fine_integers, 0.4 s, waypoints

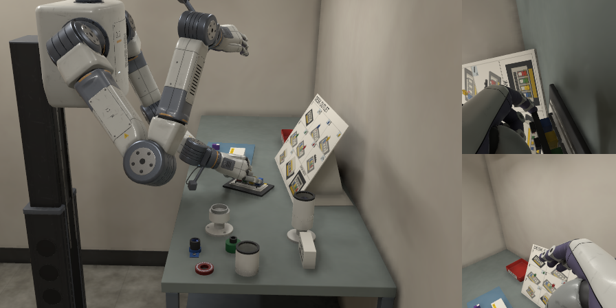R 405 -67 493, -20 75 -63, 84 46 28, 96, tips 15 -12 123, 21 106 124, 4 106 125, -13 107 122, -28 104 102. L 496 132 45, 45 70 -56, -85 52 -3, 61, tips 17 6 124, 15 -97 125, 6 -44 65, -10 -42 58, -21 -41 53. Base. Camera 447 -1429 700, 0 94 -34, 100 1 2
40511,-6680,49280,-10864,-21514,-8599,9600,1493,-1203,12307,2112,10563,12425,394,10632,12533,-1255,10667,12163,-2814,10435,10223,49597,13166,4460,-10962,19234,5550,6111,1700,555,12397,1469,-9689,12467,612,-4423,6518,-969,-4193,5826,-2133,-4118,5264,0,0,0

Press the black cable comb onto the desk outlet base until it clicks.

40539,-6676,49267,-10865,-21514,-8597,9600,1492,-1200,12307,2112,10562,12425,393,10631,12533,-1256,10666,12164,-2815,10434,10224,49501,13155,3966,-11062,19354,5676,4591,1632,-351,12509,1509,-8755,12595,614,-4431,6520,-977,-4214,5826,-2100,-4121,5250,1,5,0
